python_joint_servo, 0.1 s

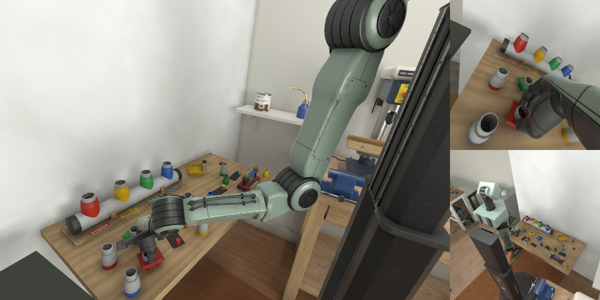R joints -45 3 89 -37 -84 80, 480 229 54, 1 0 -100, 83 -56 0, 27, tips 19 32 148, 31 78 149, 8 77 149, -14 51 68. Torso joints 799. Base. Camera 120 588 610, 35 -85 -38, -90 -41 10
arm.servo_j([-0.778, 0.049, 1.557, -0.638, -1.472, 1.398])
arm.gripper.move(0.027)
arm.move_thumb(0.019, 0.032, 0.148)
arm.move_index(0.031, 0.078, 0.149)
arm.move_middle(0.008, 0.077, 0.149)
arm.move_ring(-0.014, 0.051, 0.068)
torso.move(0.799)
base.move(0.000, 0.000, 0.000)

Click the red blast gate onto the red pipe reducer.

arm.servo_j([-0.786, 0.087, 1.508, -0.642, -1.542, 1.498])
arm.gripper.move(0.012)
arm.move_thumb(0.022, 0.058, 0.140)
arm.move_index(0.029, 0.067, 0.146)
arm.move_middle(0.007, 0.065, 0.144)
